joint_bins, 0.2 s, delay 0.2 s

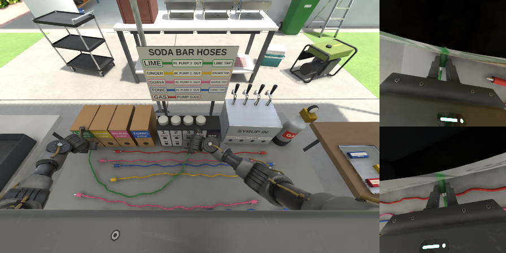R joints 27 5 -54 72 -25 -60 81, 528 9 46, 39 19 -90, 1 -98 -20, 16. L joints 13 40 -7 62 -32 -43 32, 525 608 51, 40 26 -88, 1 -96 -28, 16. Torso joints 937. Base. Head 0 54. Camera 120 1 823, 58 0 -81, 0 -100 0

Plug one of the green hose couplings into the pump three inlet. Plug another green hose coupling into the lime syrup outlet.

128 127 129 127 126 128 128 66 128 128 128 128 128 128 128 66 128 128 128 128 128 128
